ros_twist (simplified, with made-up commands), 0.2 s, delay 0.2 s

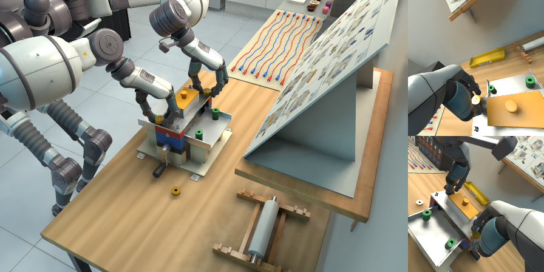R 665 -98 974, 1 0 -100, 95 33 0, 21, tips 22 39 152, 34 80 154, 9 81 154. L 729 91 973, -1 0 -100, -93 -38 1, 23, tips 21 -37 152, 35 -80 154, 9 -81 154. Base. Camera 1121 -716 1607, -32 65 -68, 89 45 1

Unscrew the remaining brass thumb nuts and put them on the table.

right_twist: {linear: {x: 0.001, y: 0.003, z: -0.001}, angular: {x: 0.00, y: 0.04, z: -1.59}}
right_gripper: {position: 0.026}
right_thumb: {thumb_x: -0.001, thumb_y: -0.006, thumb_z: 0.001}
right_index: {index_x: 0.000, index_y: 0.000, index_z: 0.000}
right_middle: {middle_x: 0.000, middle_y: -0.007, middle_z: 0.003}
left_twist: {linear: {x: -0.003, y: 0.002, z: -0.003}, angular: {x: -0.02, y: 0.00, z: -1.71}}
left_gripper: {position: 0.023}
left_thumb: {thumb_x: 0.000, thumb_y: 0.000, thumb_z: 0.000}
left_index: {index_x: 0.000, index_y: 0.000, index_z: 0.000}
left_middle: {middle_x: 0.000, middle_y: 0.000, middle_z: 0.000}
cmd_vel: {linear: {x: 0.000, y: 0.000}, angular: {z: 0.00}}
